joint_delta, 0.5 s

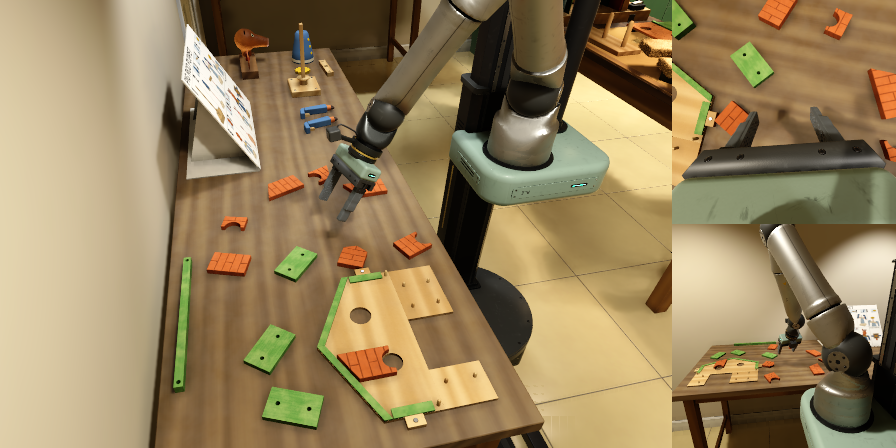R joints 44 32 -43 133 119 25 64, 125 -473 73, 15 -51 -85, -96 -28 0, 74. Torso joints 463. Base. Camera 926 -638 690, -76 16 -63, 21 98 0

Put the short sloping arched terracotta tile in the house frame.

R697534445490346676399500 B500500500
